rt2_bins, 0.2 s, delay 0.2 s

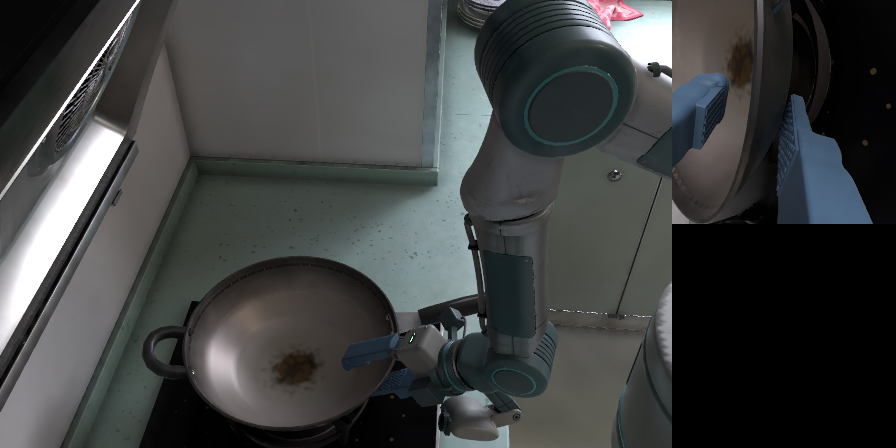R 369 355 103, 67 34 -67, -59 -31 -75, 43. Camera -96 727 967, 60 -42 -68, -61 -79 -5

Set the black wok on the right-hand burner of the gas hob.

0 122 125 133 126 132 128 134
